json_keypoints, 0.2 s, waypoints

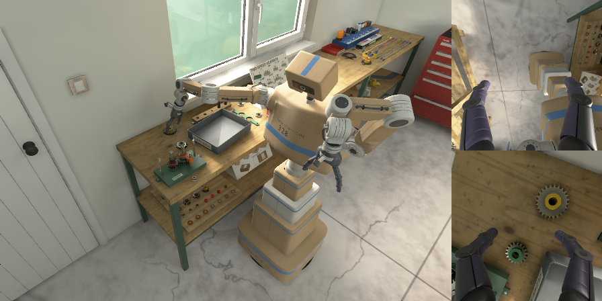R 373 -679 103, 22 -23 -95, -93 -36 -12, 100, tips 0 -59 146, 0 58 147. L 328 281 367, 0 0 -100, 0 -100 0, 126, tips 0 75 146, 0 -74 147. Base. Camera 1094 572 1151, -51 -55 -66, -73 68 0
{"right": {"points": [347.3, -650.6, 216.9, 429.0, -657.2, 110.5, 317.5, -700.2, 95.8], "thumb": [0.0, -59.1, 146.1], "index": [0.0, 58.0, 146.7]}, "left": {"points": [328.6, 280.9, 486.5, 328.5, 207.8, 366.6, 328.5, 353.9, 366.5], "thumb": [0.0, 74.6, 146.0], "index": [0.0, -74.1, 146.5]}, "base": [0.0, 0.0, 0.000]}

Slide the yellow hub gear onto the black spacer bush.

{"right": {"points": [330.4, -685.0, 198.8, 412.3, -685.0, 92.4, 310.6, -748.6, 82.3], "thumb": [0.0, -59.2, 146.1], "index": [0.0, 58.3, 146.7]}, "left": {"points": [328.8, 280.9, 486.5, 328.5, 207.8, 366.5, 328.5, 353.9, 366.4]}, "base": [0.2, 0.0, 0.000]}
